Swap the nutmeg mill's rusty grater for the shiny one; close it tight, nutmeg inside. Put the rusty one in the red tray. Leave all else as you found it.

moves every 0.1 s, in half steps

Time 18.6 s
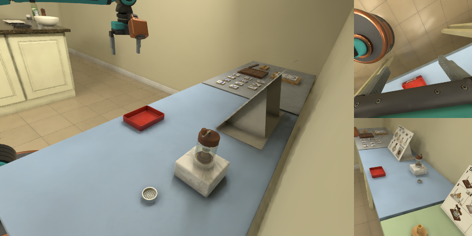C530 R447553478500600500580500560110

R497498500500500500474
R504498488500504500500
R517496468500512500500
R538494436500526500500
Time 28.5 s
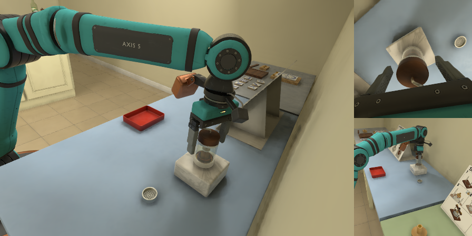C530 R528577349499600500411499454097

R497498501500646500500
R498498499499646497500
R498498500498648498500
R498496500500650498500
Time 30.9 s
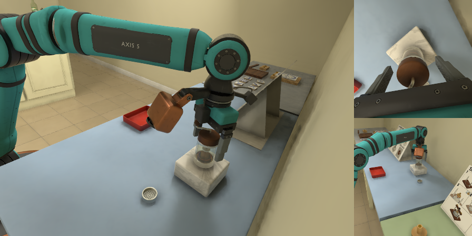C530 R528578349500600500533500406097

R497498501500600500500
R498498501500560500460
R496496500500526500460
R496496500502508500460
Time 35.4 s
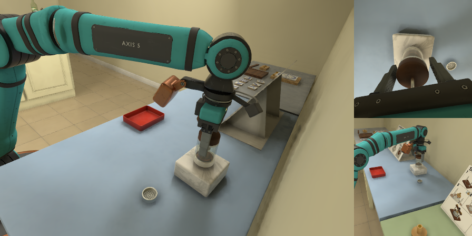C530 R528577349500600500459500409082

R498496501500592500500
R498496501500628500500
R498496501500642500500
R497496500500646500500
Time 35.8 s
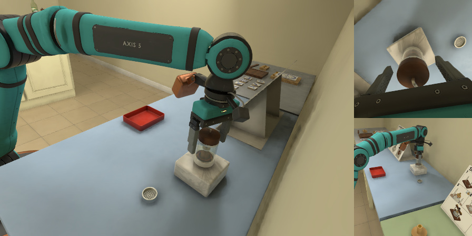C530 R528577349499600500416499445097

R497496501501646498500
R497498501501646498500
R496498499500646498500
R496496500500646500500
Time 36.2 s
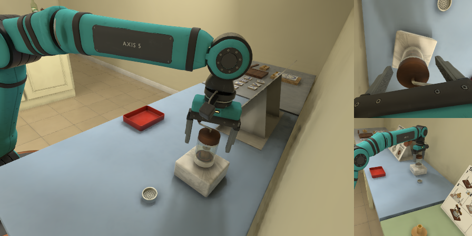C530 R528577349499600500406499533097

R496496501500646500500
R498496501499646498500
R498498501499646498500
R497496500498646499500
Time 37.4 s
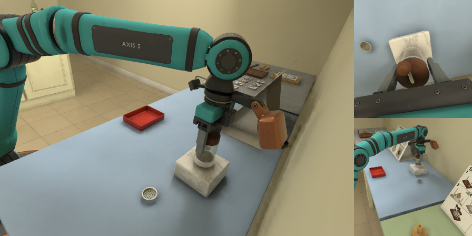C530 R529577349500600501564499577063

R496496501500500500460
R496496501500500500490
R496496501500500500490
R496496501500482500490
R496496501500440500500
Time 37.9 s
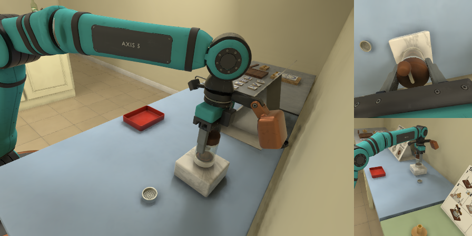C530 R528577349500600501562499579055

R496494501500398500500
R497494502500370500500
R496494502500358500500
R496494501500354500500
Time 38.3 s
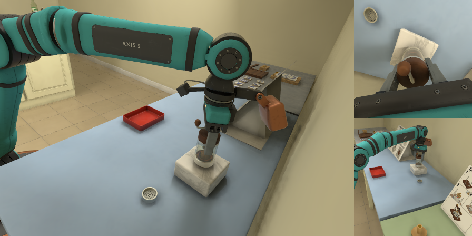C530 R528577349500600500497500600055

R496494500500352500500
R496494501500352500500
R497494501500354500500
R497494501500354500500
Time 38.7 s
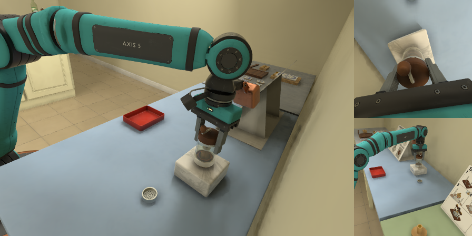C530 R528577349500600500425500566055

R497494500500354500500
R497494500500354500500
R498494501500354500500
R498494500500354500500
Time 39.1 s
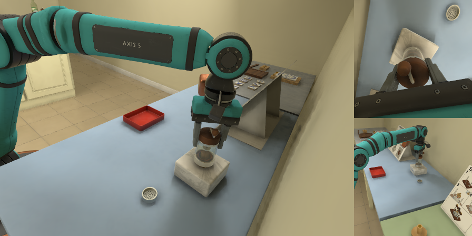C530 R528577349500600500400500491055

R498494502500354500500
R498494502500354500500
R497494501500356500500
R497494501500382500500
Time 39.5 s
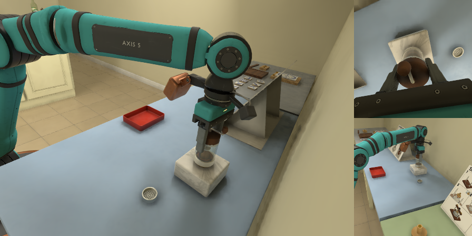C530 R528577349500600499438500422055

R497494500500422500517
hold
R498496501500486500500
R498498501
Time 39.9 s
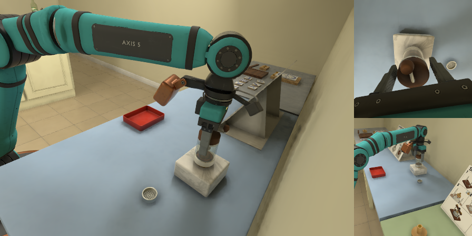C530 R528576349500600500459500409072

hold
hold
R496496500500544500525
R496496500500588500500
R496496500500628500500
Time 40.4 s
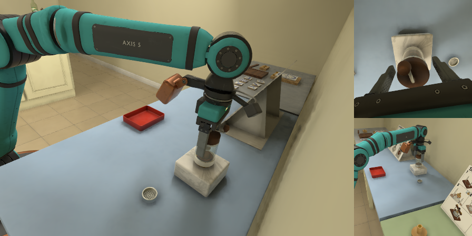C530 R528576349500600499443499418096

R498498501500642500500
R499498501501646499500
R497498501501646498500
R496496499501648498500
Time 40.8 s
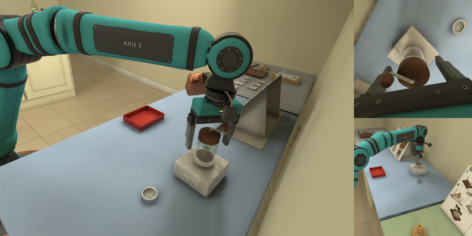C530 R529577349499600500401499483097

R496496499500648498500
R498496500500648500500
R498496500500646500500
R498496501500644500500
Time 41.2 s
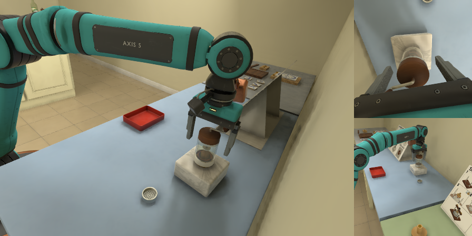C530 R528576349499600500421499561097

R497496500499644498500
R496498502498644499500
R497498501498644499500
R497498501498644499500
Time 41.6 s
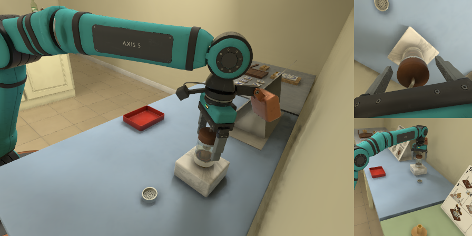C530 R528576349500600501479499598097

R498496500498642500500
R496496500498642500500
R496496501500642500500
R496496502500644500500
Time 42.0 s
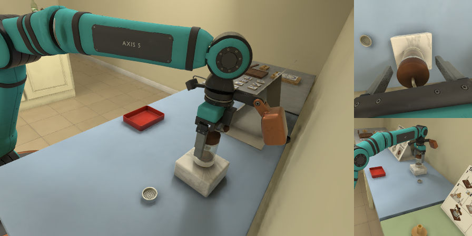C530 R528577349500600500555500584097

R497496500500644500500
R497496500498644499500
R497496501497644501500
R498496501499644502500
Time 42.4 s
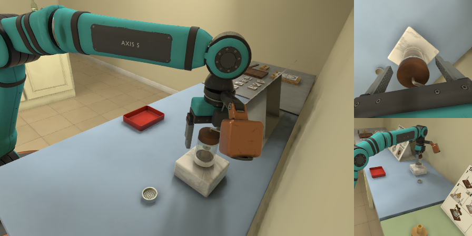C530 R528576349501600500600499509097

R498498500500642502500
R498498500500642500500
R498498501500642500500
R497496502500644500500
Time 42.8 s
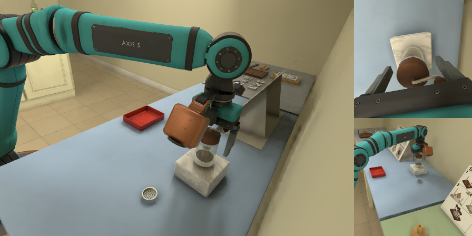C530 R528577349500600500576500435097

R497496500500642500500
R497496500500638500500
R497496501500604500500
R496498501502564501460
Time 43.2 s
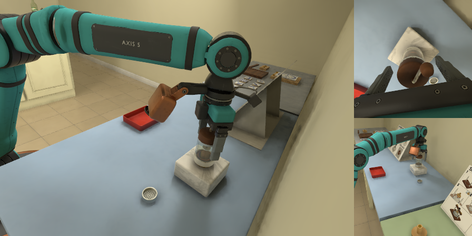C530 R528576349500600499511499401097

R496498500502528500460
R496498500502510500460
R498496500500502500460
R498496500500500500490
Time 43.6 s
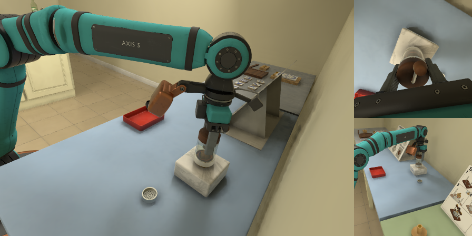C530 R528577349500600500498500400055

R498496500500500500490
R498496500500496500490
R498496500500458500500
R498494500500414500500
R498494500500376500500
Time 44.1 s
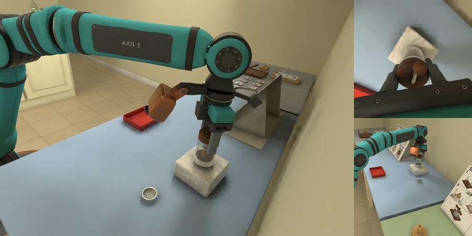C530 R528577349500600500524500403055

R498494502500360500500
R497494501500354500500
R497494501500352500500
R497494500500352500500
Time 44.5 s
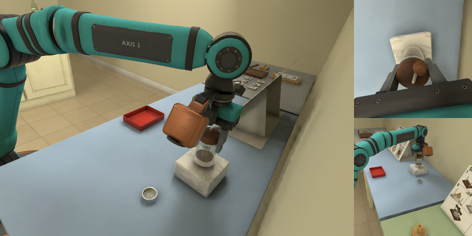C530 R528577349500600500587500450055

R498494501500352500500
R498494501500352500500
R496494501500352500500
R496494502500352500500
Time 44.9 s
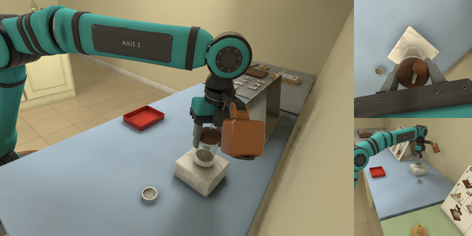C530 R528576349500600500595500530055

R498494502500352500500
R497494501500352500500
R497494500500352500500
R496494501500352500500
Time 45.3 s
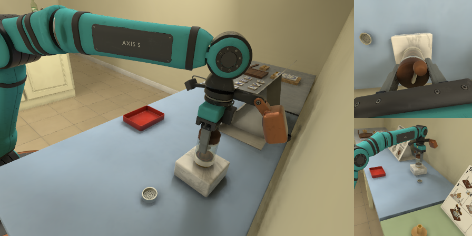C530 R529576349500600500543500590055

R496494500500352500500
R496494501500352500500
R496494501500352500500
R496494500500352500500
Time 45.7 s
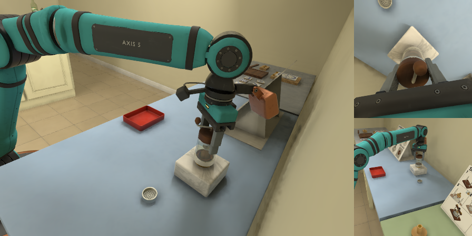C530 R529576349500600500462500593055

R496494501500352500500
R497494501500352500500
R497494500500354500500
R497492500500356500500
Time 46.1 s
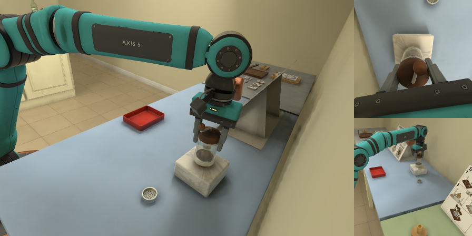C530 R528576349500600500407500536055

R497490499500390500500
R496488501500434500500
hold
hold
